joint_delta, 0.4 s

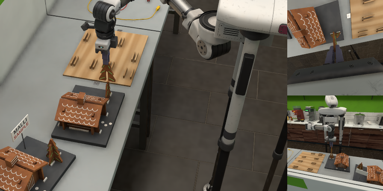R joints 46 103 -76 117 -71 96 -107, 635 108 218, -1 0 -100, 2 -100 0, 6. Torso joints 678. Base. Camera 194 1468 1383, 15 -71 -69, -97 -23 3

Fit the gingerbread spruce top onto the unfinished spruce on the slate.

R503485474519471482506499 B500500500
